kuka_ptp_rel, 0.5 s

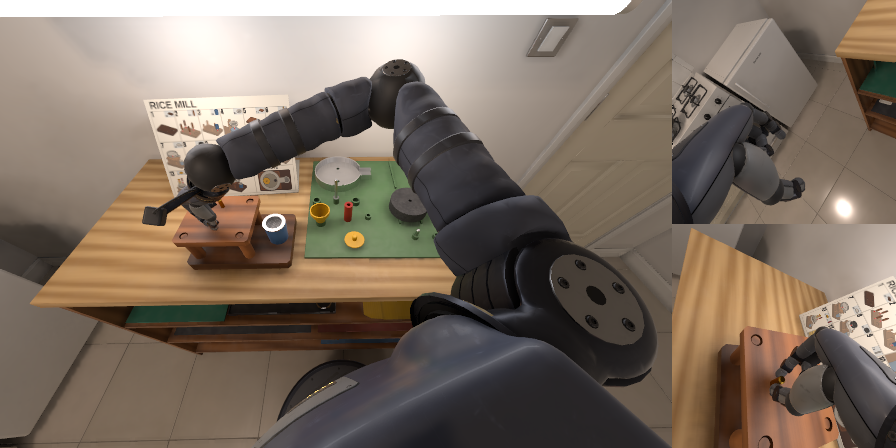R joints 100 22 -105 103 61 -57 67, 552 22 140, 3 1 -100, 90 44 3, 2, tips 16 34 124, 17 57 126, 6 45 63, -10 43 56, -22 42 51. L joints 78 127 -72 136 76 -62 45, 301 500 200, 0 0 -100, -88 -48 0, 37, tips 15 -11 124, 15 -83 125, 6 -44 74, -10 -40 66, -21 -39 60. Torso joints 707. Base. Head -34 52. Camera 113 -42 552, 52 -35 -78, -56 -83 0

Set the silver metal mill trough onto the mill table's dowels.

R: PTP_REL {A1 0.00, A2 0.03, A3 0.00, A4 0.06, A5 -0.03, A6 -0.01, A7 0.03}
R: GRIP(11.6)
R: SET_thumb({thumb_x -1.3, thumb_y -5.4, thumb_z 0.1})
R: SET_index({index_x -1.1, index_y 8.1, index_z -0.9})
R: SET_middle({middle_x 0.1, middle_y -0.8, middle_z 6.8})
R: SET_ring({ring_x 0.3, ring_y -2.1, ring_z 4.6})
R: SET_little({little_x 0.3, little_y -1.6, little_z 5.0})
L: PTP_REL {A1 0.01, A2 0.04, A3 0.00, A4 0.05, A5 0.00, A6 0.00, A7 0.01}
L: GRIP(37.2)
